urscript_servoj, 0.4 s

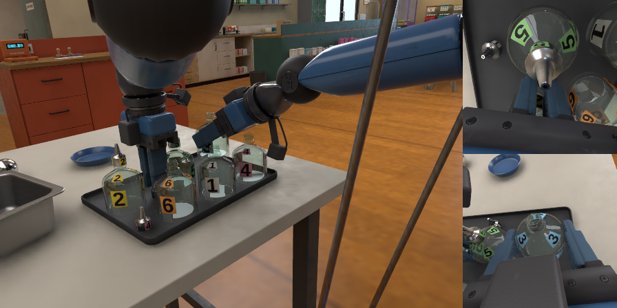R joints -33 3 74 1 -19 -2, 540 87 82, 71 47 -52, 56 -83 0, 64. L joints 0 6 81 0 -87 116, 474 213 34, 0 0 -100, -90 -44 0, 14. Torso joints 802. Base. Camera -109 255 282, 90 -28 -34, -32 -95 -5
servoj([-0.5793, 0.0603, 1.2851, 0.0241, -0.3252, -0.0320]) # right
rq_move(80) # right
servoj([-0.0073, 0.1115, 1.4127, 0.0004, -1.5195, 2.0285]) # left
rq_move(216) # left
set_torso([0.802])
set_base([0.000, 0.000, 0.0000])

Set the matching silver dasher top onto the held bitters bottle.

servoj([-0.5793, 0.0594, 1.2865, 0.0239, -0.3249, -0.0318]) # right
rq_move(107) # right
servoj([-0.0063, 0.1098, 1.4206, 0.0005, -1.5262, 2.0318]) # left
rq_move(255) # left
set_base([0.000, 0.000, -0.0003])
